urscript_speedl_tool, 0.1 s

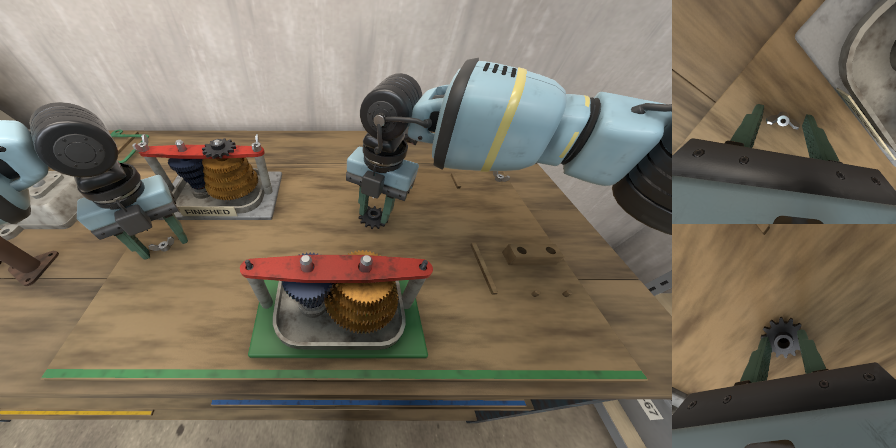R 77 367 354, 0 100 -1, 87 0 -49, 36. L -316 373 280, 0 100 0, 84 0 55, 54. Base. Head 0 49. Camera 397, 0 75 66, 100 0 0

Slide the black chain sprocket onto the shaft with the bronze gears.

speedl(in_tool([0.000, 0.001, 0.000, 0.04, -0.02, 0.00]), a=5) # right
rq_move(254) # right
speedl(in_tool([0.002, 0.002, 0.003, 0.01, -0.03, 0.00]), a=5) # left
rq_move(223) # left
set_base([0.000, 0.000, 0.00])
set_head([0.00, 0.00])
